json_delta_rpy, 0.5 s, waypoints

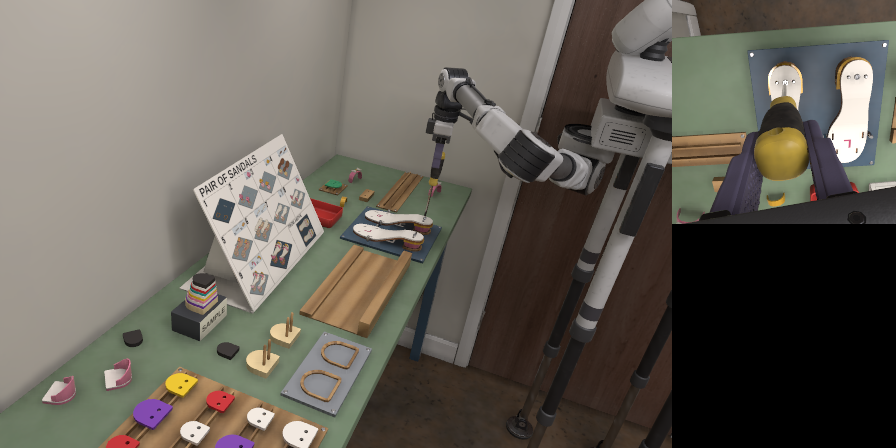R 602 42 230, 0 0 -100, -15 99 0, 31. Base. Camera 373 1486 761, 29 -83 -47, -92 -38 11

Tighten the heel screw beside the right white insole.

{"arm": {"position": {"x": 1.3, "y": 2.1, "z": 0.8}, "rotation": {"roll": 0.0, "pitch": 0.0, "yaw": 66.6}, "grip": 0.20}, "base": {"forward": 0.7, "left": 0.0, "turn_left": 0.0}}
